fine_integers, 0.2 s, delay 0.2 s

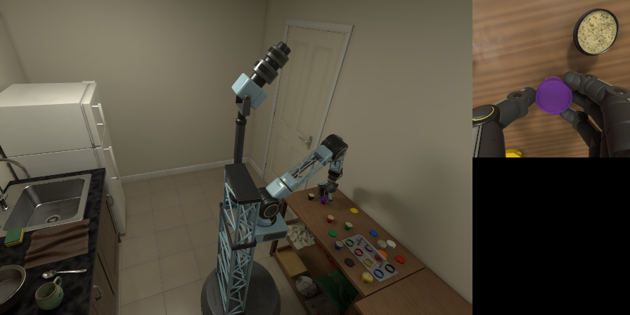R 727 272 53, 0 1 -100, 17 98 1, 51, tips 0 -34 175, 30 26 177, 0 40 178, -30 25 177. Base. Camera -406 -870 1261, 25 81 -53, 96 -25 7
72664,27153,5314,-2746,-31285,-118,5094,0,-3397,17507,3034,2566,17736,0,4028,17809,-3034,2531,17713,0,0,0

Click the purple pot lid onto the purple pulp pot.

73038,23419,10486,-2876,-31265,-97,3603,0,-2391,17305,3034,2190,17656,0,3222,17707,-3034,1955,17611,-1,0,0
